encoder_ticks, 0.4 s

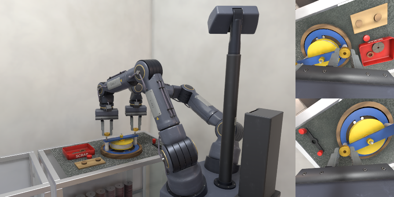R joints 0 64 72 75 -67 100 -77, 484 29 120, 0 0 -100, 58 82 0, 28. L joints -31 35 -34 80 -2 71 148, 521 191 121, -1 0 -100, 58 82 0, 28. Torso joints 574. Base. Camera -463 923 516, 68 -71 -18, -72 -70 1
2053,2773,2866,2896,1284,3185,1167,28,1696,2442,1665,2956,2026,2859,3727,28,574,0,0,2048

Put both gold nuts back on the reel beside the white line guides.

2061,2775,2859,2876,1279,3184,1141,1,1706,2472,1673,2918,2037,2869,3726,0,574,0,0,2048
